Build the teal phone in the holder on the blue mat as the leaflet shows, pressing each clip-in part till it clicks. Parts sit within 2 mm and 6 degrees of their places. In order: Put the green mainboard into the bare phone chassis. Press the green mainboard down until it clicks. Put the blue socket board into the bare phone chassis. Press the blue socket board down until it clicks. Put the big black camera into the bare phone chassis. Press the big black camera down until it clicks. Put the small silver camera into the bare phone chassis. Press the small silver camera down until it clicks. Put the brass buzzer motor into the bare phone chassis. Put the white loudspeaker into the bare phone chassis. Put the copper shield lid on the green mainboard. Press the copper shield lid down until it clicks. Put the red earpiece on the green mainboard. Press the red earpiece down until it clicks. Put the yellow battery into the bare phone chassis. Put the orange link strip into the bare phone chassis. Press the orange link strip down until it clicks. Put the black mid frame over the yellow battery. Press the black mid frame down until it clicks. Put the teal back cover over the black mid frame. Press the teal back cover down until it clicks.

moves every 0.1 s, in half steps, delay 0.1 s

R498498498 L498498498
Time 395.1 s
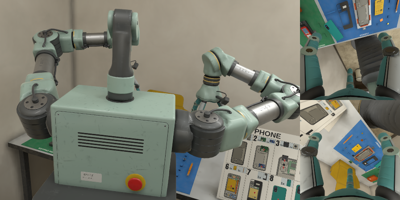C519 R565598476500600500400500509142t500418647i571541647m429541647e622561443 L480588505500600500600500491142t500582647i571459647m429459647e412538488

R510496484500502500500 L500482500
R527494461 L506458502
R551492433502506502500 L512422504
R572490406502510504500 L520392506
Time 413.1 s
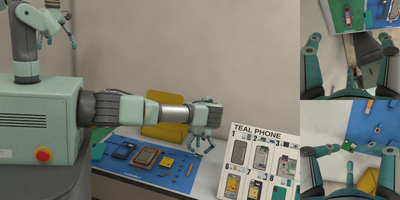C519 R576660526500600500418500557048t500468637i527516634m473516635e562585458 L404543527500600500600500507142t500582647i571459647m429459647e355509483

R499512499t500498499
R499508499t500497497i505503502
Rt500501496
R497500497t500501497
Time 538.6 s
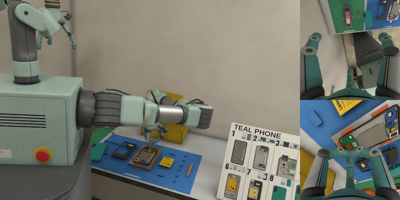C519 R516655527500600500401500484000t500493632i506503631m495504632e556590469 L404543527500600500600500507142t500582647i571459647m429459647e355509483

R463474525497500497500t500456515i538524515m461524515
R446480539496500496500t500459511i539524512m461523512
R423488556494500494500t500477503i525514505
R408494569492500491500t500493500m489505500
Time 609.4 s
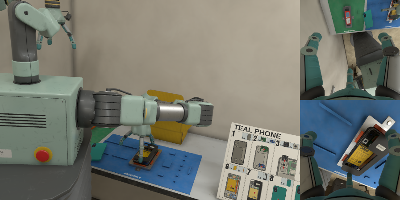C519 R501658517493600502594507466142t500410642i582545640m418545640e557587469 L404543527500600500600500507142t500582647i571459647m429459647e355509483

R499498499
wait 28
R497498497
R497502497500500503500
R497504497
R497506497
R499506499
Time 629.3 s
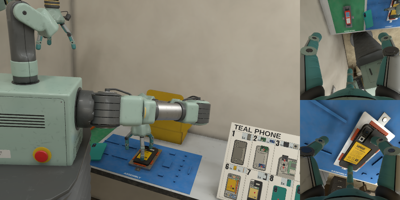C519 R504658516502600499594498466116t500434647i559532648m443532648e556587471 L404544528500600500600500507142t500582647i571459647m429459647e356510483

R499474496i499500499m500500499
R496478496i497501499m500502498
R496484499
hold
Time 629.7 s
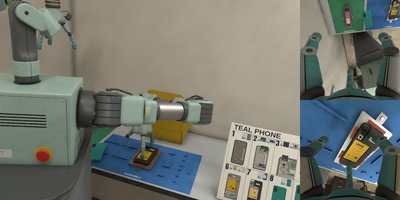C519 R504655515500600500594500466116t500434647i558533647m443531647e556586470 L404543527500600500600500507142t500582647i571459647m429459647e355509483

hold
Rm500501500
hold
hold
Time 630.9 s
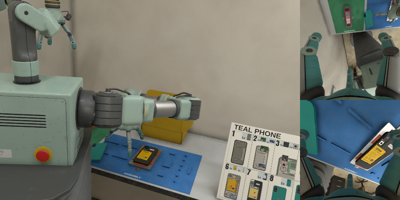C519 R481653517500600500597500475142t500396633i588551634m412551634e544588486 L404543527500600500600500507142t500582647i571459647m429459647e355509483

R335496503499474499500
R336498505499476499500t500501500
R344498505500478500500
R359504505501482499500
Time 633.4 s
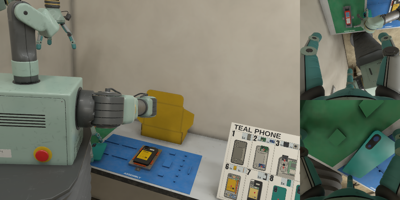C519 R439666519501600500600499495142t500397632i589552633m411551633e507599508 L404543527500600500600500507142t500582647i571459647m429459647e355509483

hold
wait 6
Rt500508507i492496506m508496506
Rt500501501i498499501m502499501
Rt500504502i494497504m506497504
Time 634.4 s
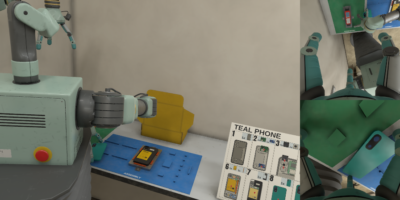C519 R439666519501600500600499495142t500400635i586550635m414550635e507600508 L404543527500600500600500507142t500582647i571459647m429459647e355509483

Rt500506504i496498503m504498503
Rt500505504i496497504m504497504
Ri501500500m499500500
Rt500505503
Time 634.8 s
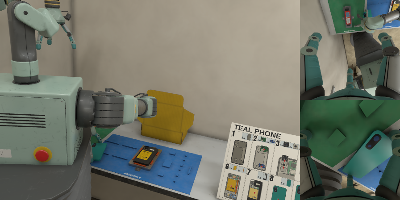C519 R439666519501600500600499495142t500403637i585548637m415548637e507599508 L404543527500600500600500507142t500582647i571459647m429459647e355509483

Rt500501501i497499502m503499502
Rt500504502i492496505m508496505
Rt500506503i490494506m510495506
hold
Ri491496505m509496505
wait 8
R500498497
R500492497
R500482497
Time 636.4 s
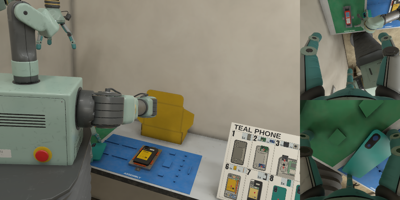C519 R439666519501600500600499496142t500406639i584546638m416546638e507599508 L404543527500600500600500507142t500582647i571459647m429459647e355509483

R500472497
R504462499e503486503
R510456499500502500500e510482501
R521454499500504500500
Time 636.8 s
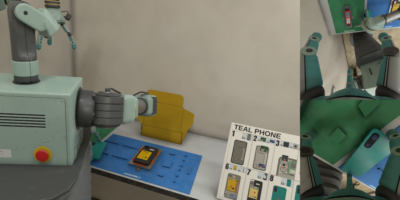C519 R439662519501600500600499495142t500409641i583545639m417545639e508597508 L404543527500600500600500507142t500582647i571459647m429459647e355509483

R537458497500506500500
R555468496501506501500
R571480495501508501500
R582488495500510503500
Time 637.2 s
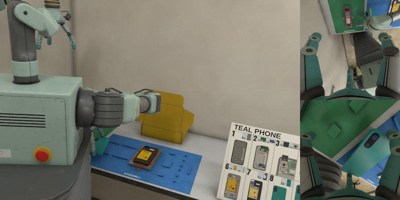C519 R445656519501600500600499493142t500409641i583545639m417545639e515594506 L404543527500600500600500507142t500582647i571459647m429459647e355509483

R591494495501514504500
R600496494501516504500
R609498494501518504500
R616496492501518504500
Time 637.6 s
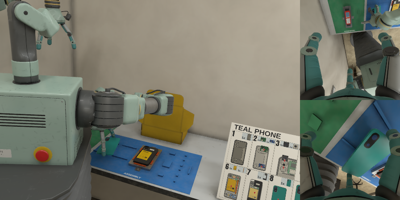C519 R460656518498600501599502485142t500409641i583545639m417545639e530592498 L404543527500600500600500507142t500582647i571459647m429459647e355509483

R623498494500520506500
R625496492500520506500
R623498494501520504500
R612498494500518503500
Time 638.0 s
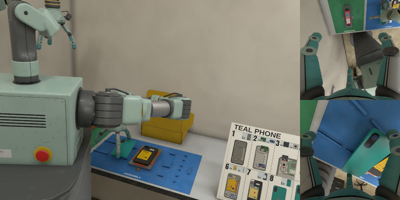C519 R479656518495600501597505475142t500409641i583545639m417545639e546590484 L404543527500600500600500507142t500582647i571459647m429459647e355509483

R602498495500514503500
R586498496500512503500
R574500495
R555504496501506501500
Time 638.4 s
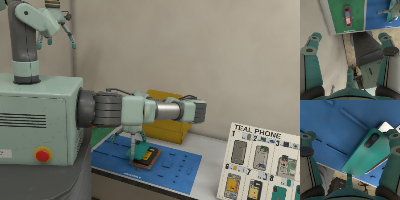C519 R494656517493600502594507467142t500409641i583545639m417545639e554587473 L404543527500600500600500507142t500582647i571459647m429459647e355509483

R538510496
R520514497
R509512497
hold
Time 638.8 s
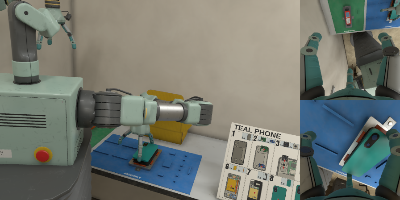C519 R501658517493600502594508466142t500409641i583545639m417545639e557587469 L404543527500600500600500507142t500582647i571459647m429459647e355509483

hold
hold
R499498499
hold
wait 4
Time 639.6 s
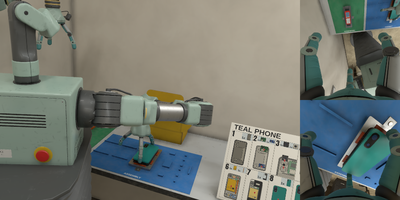C519 R501659517493600502594507466142t500409641i583545639m417545639e557588469 L404543527500600500600500507142t500582647i571459647m429459647e355509483

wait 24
R497502497499502496500
R497506497
R497512497497502494500
R497514497499500496500
R499512496
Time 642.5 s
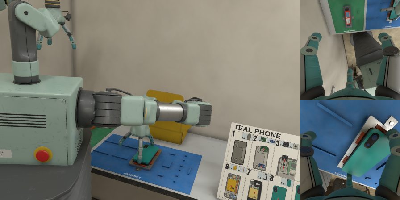C519 R501660517495600501593505465142t500409641i583545639m417545639e556588470 L404543527500600500600500507142t500582647i571459647m429459647e355509483

R499508499
hold
R499502499
hold
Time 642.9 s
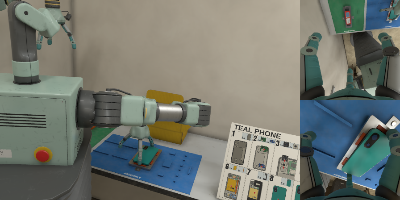C519 R501662517496600501594504465142t500409641i583545639m417545639e555589471 L404543527500600500600500507142t500582647i571459647m429459647e355509483

hold
hold
hold
hold
hold
R497498497
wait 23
Rt500499500i492499504m508498504
Rt500495497i497502501m502501501
Rt500490493i503505496m496505496
Rt500489492i506506494m494506494
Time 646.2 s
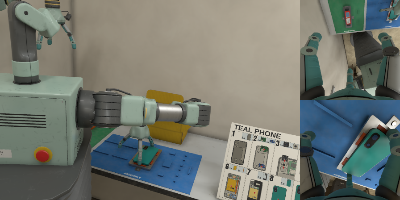C519 R501662517496600501594504465142t500405638i585547638m416547638e555589471 L404543527500600500600500507142t500582647i571459647m429459647e355509483

Ri506506494m494506494
hold
Ri501501499m499501499
hold
hold
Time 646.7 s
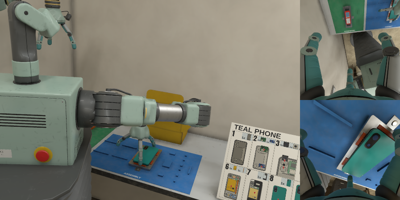C519 R501662517496600501594504465142t500397632i589552633m411552633e555589471 L404543527500600500600500507142t500582647i571459647m429459647e355509483

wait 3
R499496499
R499492499
R499490499
R499488499
R499488499
R499488499
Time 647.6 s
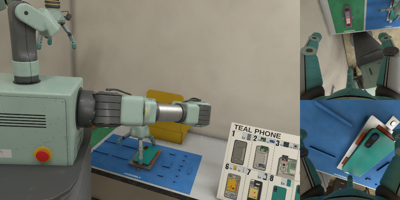C519 R501661517496600501594504465142t500397632i589552633m411552633e555589471 L404543527500600500600500507142t500582647i571459647m429459647e355509483

hold
hold
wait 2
R500494497t500508506i493496505m507496505
R501494496t500513510i489494509m511494509
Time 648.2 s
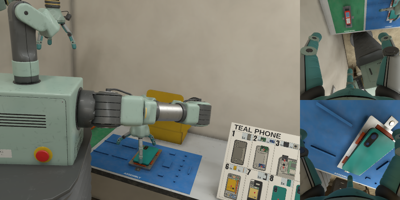C519 R501660517496600501594504465142t500397632i589551633m411552633e555588471 L404543527500600500600500507142t500582647i571459647m429459647e355509483

R503492494500500497500t500512509i490494508m510494508
R504492496t500511507i489494508m511493508
R503492497t500510506i500499500m502499501
R503492497499500499500t500509504i501501499m500500499
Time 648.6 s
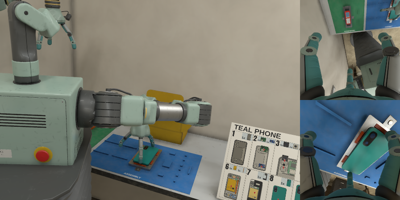C519 R502659517497600501594503465142t500412643i579545641m421545641e556588470 L404543527500600500600500507142t500582647i571459647m429459647e355509483

R503494497499500499500t500507503m499501499
R504492496t500506501
Rt500504500
R503492494500500497500t500503500
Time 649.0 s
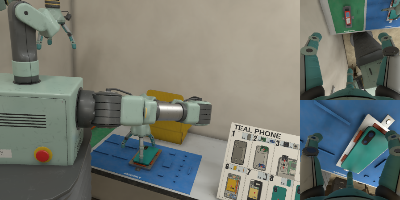C519 R502659517498600501594503465142t500422647i581547640m420546640e556587470 L404543527500600500600500507142t500582647i571459647m429459647e355509483

hold
R501494496
R503494497
R503494497499500499500
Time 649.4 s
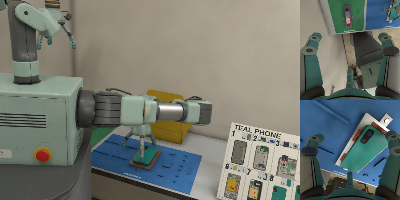C519 R503658516499600501594502465142t500424647i581547640m420546640e556587470 L404543527500600500600500507142t500582647i571459647m429459647e355509483

R503494497t500499500
R503494497t500501501i484491507m515491507
R503494497t500492499i496498503m503498503
Rt500501500i492495506m508496505
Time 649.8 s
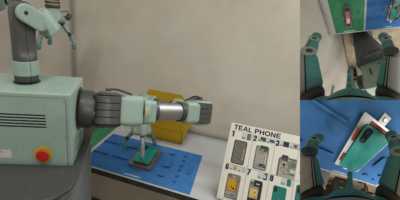C519 R504658516499600500594501465142t500424647i574543643m426542644e556587470 L404543527500600500600500507142t500582647i571459647m429459647e355509483

R501498496500500497500t500503499i493496502m509496502
R500504497t500507500
R497510497t500504500i490494501m510494501
R497514497500500500500t500508500i490494500m510494500
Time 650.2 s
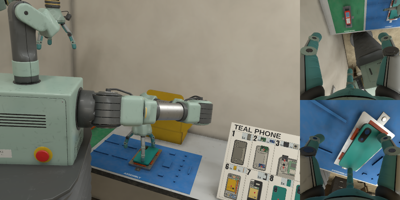C519 R504658516500600500594500465134t500426647i566538647m435538647e556587470 L404543527500600500600500507142t500582647i571459647m429459647e355509483

R497518497t500508500i490494500
R499524499t500507500i494496501m506496501
R499530499i492496501m507496501
R500534497t500505501i480489503m520488503
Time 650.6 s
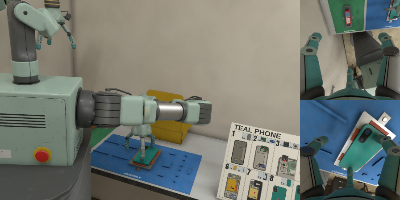C519 R504659516501600500594499465125t500435647i563537645m436537645e556587471 L404543527500600500600500507142t500582647i571459647m429459647e356510483

R500536494t500526500i455473497m546473497
R500536494t500545493i435461482m567461483
R499538496t500544489i431461476m571460477
R494540497t500476499i507506501m497503501
